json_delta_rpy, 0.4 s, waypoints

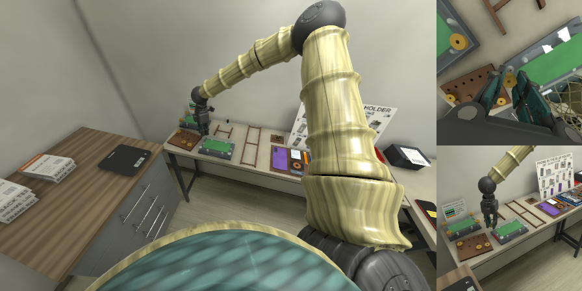R 788 -161 93, 0 -1 -100, -100 -9 0, 23. Base. Head -19 46. Camera 126 -27 664, 66 -23 -72, -33 -95 0

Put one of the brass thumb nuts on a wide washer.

{"arm": {"position": {"x": 2.1, "y": -12.7, "z": -10.9}, "rotation": {"roll": 0.0, "pitch": 0.0, "yaw": -0.1}, "grip": 0.00}, "base": {"forward": 0.1, "left": 0.0, "turn_left": 0.0}, "head": {"pan": 0.1, "tilt": 0.0}}
